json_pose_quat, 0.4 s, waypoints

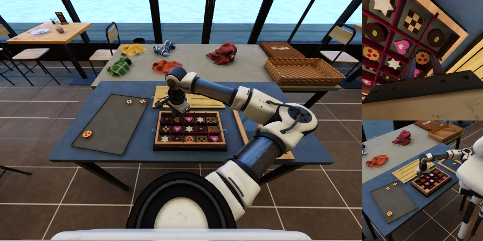R 652 17 19, 1 0 -100, 71 70 1, 37. Base. Head 0 52. Camera 246 0 511, 62 0 -78, 0 -100 0
{"arm": {"position": [0.652, 0.017, 0.019], "rotation": [0.002, 0.388, 0.922, 0.002], "gripper": 0.037}, "base": [0.000, 0.000, 0.000], "head": [0.000, 0.900]}

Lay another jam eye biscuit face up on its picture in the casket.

{"arm": {"position": [0.657, 0.027, 0.052], "rotation": [0.002, 0.384, 0.924, 0.002], "gripper": 0.038}}
